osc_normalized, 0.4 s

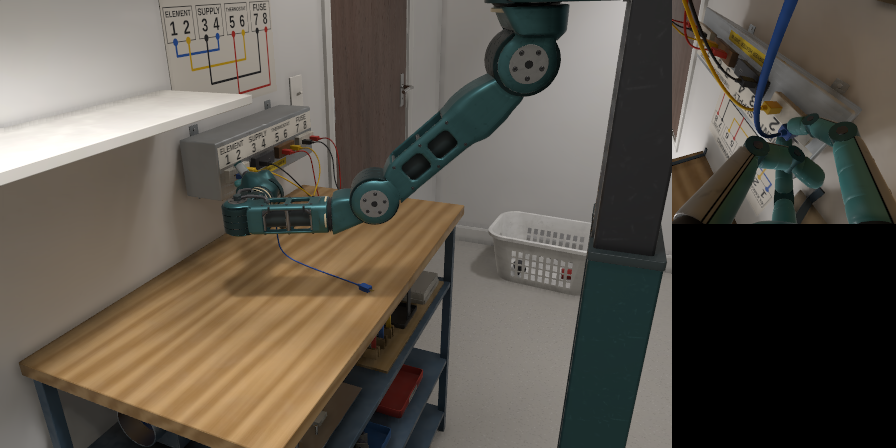R 675 -25 206, 74 -68 2, 68 74 1, 20, tips 0 29 105, 12 7 148, -11 6 149. Base. Camera -57 1010 603, 40 -83 -39, -90 -43 -4

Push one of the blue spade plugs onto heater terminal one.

[0.019, 0.003, 0.002, 0.000, 0.000, 0.000, 0.93, 0.000, 0.000, 0.000, 0.000, 0.000, 0.000, 0.000, 0.000, 0.000, 0.000, 0.000, 0.000]
